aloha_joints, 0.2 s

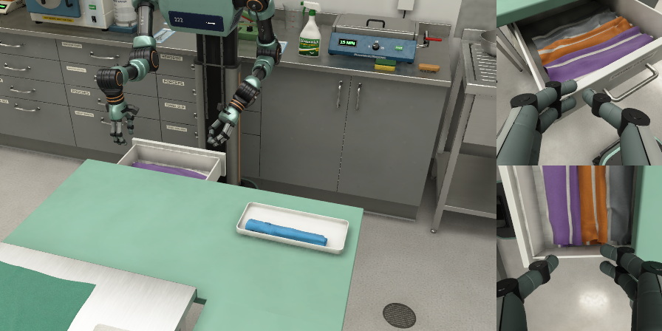R joints 35 -13 70 -5 -110 7, 567 -114 915, -9 9 -99, 100 -1 -9, 50, tips 0 -34 145, 12 33 146, -12 33 147. L joints -33 3 120 33 -44 43, 400 161 852, 69 -36 -63, -52 -85 -9, 6, tips 0 12 146, 12 -11 146, -12 -11 147. Torso joints 780. Base. Camera 2038 790 1884, -80 -24 -55, -29 96 1
[-0.568, 0.044, 2.097, 0.568, -0.760, 0.755, 0.05, 0.000, 0.012, 0.146, 0.012, -0.011, 0.146, -0.012, -0.011, 0.147, 0.617, -0.227, 1.220, -0.090, -1.922, 0.124, 0.39, 0.000, -0.034, 0.145, 0.012, 0.033, 0.146, -0.012, 0.033, 0.147, 0.780, 0.000, 0.000, 0.000]

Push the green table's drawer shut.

[-0.613, 0.010, 2.041, 0.649, -0.606, 0.689, 0.05, 0.000, 0.013, 0.145, 0.012, -0.011, 0.146, -0.012, -0.011, 0.147, 0.623, -0.226, 1.224, -0.089, -1.932, 0.124, 0.40, 0.000, -0.034, 0.145, 0.012, 0.033, 0.146, -0.012, 0.034, 0.147, 0.779, 0.000, 0.000, 0.000]
